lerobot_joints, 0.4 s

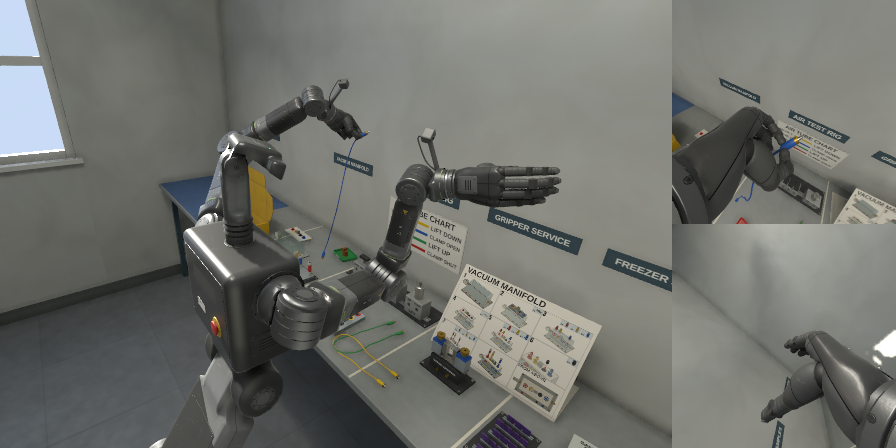R joints 75 -15 12 117 -72 -66 68, 416 -409 729, 86 -50 10, -51 -83 21, 96, tips 15 -12 123, 21 106 124, 4 106 125, -13 107 122, -28 104 102. L joints 136 45 -93 85 83 -80 100, 547 233 660, 50 -50 -71, -71 -70 0, 0, tips 17 -36 106, 19 -56 107, 7 -45 63, -10 -43 56, -22 -42 51. Torso joints 367. Base. Camera -299 -735 924, 56 72 -41, 80 -60 3
{"right_j1.pos": 75.0, "right_j2.pos": -15.0, "right_j3.pos": 12.1, "right_j4.pos": 116.6, "right_j5.pos": -72.1, "right_j6.pos": -65.6, "right_j7.pos": 68.3, "right_grip.pos": 100, "right_thumb_x.pos": 14.9, "right_thumb_y.pos": -12.0, "right_thumb_z.pos": 123.1, "right_index_x.pos": 21.1, "right_index_y.pos": 105.6, "right_index_z.pos": 124.2, "right_middle_x.pos": 3.9, "right_middle_y.pos": 106.3, "right_middle_z.pos": 125.3, "right_ring_x.pos": -12.5, "right_ring_y.pos": 106.7, "right_ring_z.pos": 121.6, "right_little_x.pos": -28.2, "right_little_y.pos": 104.3, "right_little_z.pos": 102.2, "left_j1.pos": 136.2, "left_j2.pos": 45.0, "left_j3.pos": -93.4, "left_j4.pos": 84.7, "left_j5.pos": 82.8, "left_j6.pos": -79.9, "left_j7.pos": 100.3, "left_grip.pos": 0, "left_thumb_x.pos": 17.4, "left_thumb_y.pos": -35.6, "left_thumb_z.pos": 105.5, "left_index_x.pos": 18.7, "left_index_y.pos": -55.6, "left_index_z.pos": 107.4, "left_middle_x.pos": 6.6, "left_middle_y.pos": -44.6, "left_middle_z.pos": 62.7, "left_ring_x.pos": -10.1, "left_ring_y.pos": -43.3, "left_ring_z.pos": 55.7, "left_little_x.pos": -21.9, "left_little_y.pos": -42.0, "left_little_z.pos": 50.9, "t1.pos": 366.9, "forward.pos": 0.0, "left.pos": 0.0, "turn_left.pos": 0.0}

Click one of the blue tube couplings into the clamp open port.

{"right_j1.pos": 75.0, "right_j2.pos": -15.1, "right_j3.pos": 12.1, "right_j4.pos": 116.6, "right_j5.pos": -72.1, "right_j6.pos": -65.6, "right_j7.pos": 68.4, "right_grip.pos": 100, "right_thumb_x.pos": 14.9, "right_thumb_y.pos": -12.0, "right_thumb_z.pos": 123.1, "right_index_x.pos": 21.1, "right_index_y.pos": 105.6, "right_index_z.pos": 124.2, "right_middle_x.pos": 3.9, "right_middle_y.pos": 106.3, "right_middle_z.pos": 125.3, "right_ring_x.pos": -12.6, "right_ring_y.pos": 106.7, "right_ring_z.pos": 121.6, "right_little_x.pos": -28.2, "right_little_y.pos": 104.3, "right_little_z.pos": 102.2, "left_j1.pos": 136.2, "left_j2.pos": 45.0, "left_j3.pos": -93.4, "left_j4.pos": 84.7, "left_j5.pos": 82.9, "left_j6.pos": -79.9, "left_j7.pos": 100.3, "left_grip.pos": 0, "left_thumb_x.pos": 18.3, "left_thumb_y.pos": -47.6, "left_thumb_z.pos": 98.6, "left_index_x.pos": 21.7, "left_index_y.pos": -43.6, "left_index_z.pos": 99.6, "left_middle_x.pos": 6.6, "left_middle_y.pos": -44.6, "left_middle_z.pos": 62.9, "left_ring_x.pos": -10.2, "left_ring_y.pos": -43.5, "left_ring_z.pos": 55.5, "left_little_x.pos": -21.2, "left_little_y.pos": -41.1, "left_little_z.pos": 51.5, "t1.pos": 366.9, "forward.pos": 0.0, "left.pos": 0.0, "turn_left.pos": 0.0}
